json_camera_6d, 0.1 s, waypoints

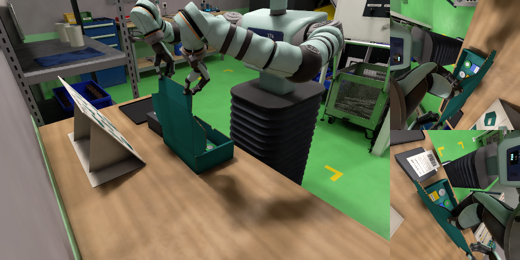R -110 -177 823, -8 99 -6, 76 10 65, 0, tips 13 32 103, 16 44 105, 3 43 103. L -20 -110 706, -53 66 53, -76 -10 -64, 0, tips 14 -32 104, 16 -43 104, 5 -43 106. Base. Camera 1355, -4 -85 -52
{"right": {"position": [-0.110, -0.177, 0.823], "rotation": [-0.649, -0.007, 0.761, 0.756, 0.104, 0.646], "gripper": 0.000, "thumb": [0.013, 0.032, 0.103], "index": [0.016, 0.044, 0.105], "middle": [0.003, 0.043, 0.103]}, "left": {"position": [-0.020, -0.110, 0.706], "rotation": [0.373, 0.741, -0.558, -0.762, -0.098, -0.640], "gripper": 0.000, "thumb": [0.014, -0.032, 0.104], "index": [0.016, -0.043, 0.104], "middle": [0.005, -0.043, 0.106]}, "base": [0.000, 0.000, 0.000]}

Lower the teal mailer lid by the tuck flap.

{"right": {"position": [-0.110, -0.178, 0.823], "rotation": [-0.648, -0.006, 0.761, 0.757, 0.105, 0.645], "gripper": 0.000, "thumb": [0.015, 0.051, 0.095], "index": [0.017, 0.029, 0.098], "middle": [0.004, 0.038, 0.101]}, "left": {"position": [-0.019, -0.110, 0.706], "rotation": [0.374, 0.741, -0.558, -0.760, -0.101, -0.642], "gripper": 0.000, "thumb": [0.015, -0.053, 0.094], "index": [0.017, -0.031, 0.098], "middle": [0.004, -0.033, 0.100]}, "base": [0.000, 0.000, 0.000]}
